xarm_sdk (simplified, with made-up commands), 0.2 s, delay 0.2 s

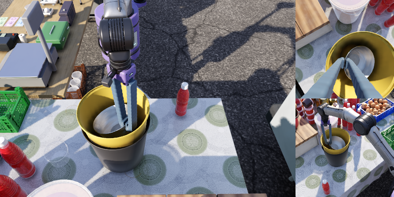R 782 -469 313, 0 0 -100, -96 -27 0, 2. Camera 1262 -748 1086, -52 41 -75, 63 78 0
arm.set_servo_cartesian([782.0, -469.0, 312.7, -179.8, -0.1, -74.5])
arm.set_gripper_position(8)

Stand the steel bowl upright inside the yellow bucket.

arm.set_servo_cartesian([781.5, -468.9, 220.3, -179.7, -0.3, -74.6])
arm.set_gripper_position(1)
